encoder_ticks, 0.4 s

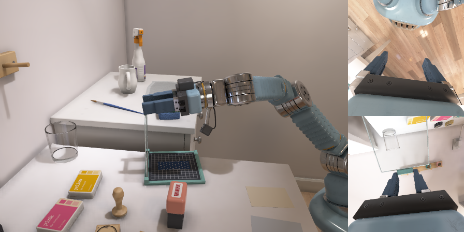R joints 17 33 38 54 -105 48 64, 756 -430 934, 82 -55 -16, 56 83 0, 40. L joints -61 12 -10 71 -11 113 48, 309 32 906, 0 0 -100, 0 100 0, 94. Torso joints 194. Camera 1093 100 1179, -57 -72 -40, -79 61 2
2242,2423,2482,2661,850,2597,2776,40,1355,2180,1936,2854,1918,3336,2593,94,194

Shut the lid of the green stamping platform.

2266,2321,2520,2805,998,2713,2754,35,1356,2180,1935,2854,1917,3335,2592,94,194
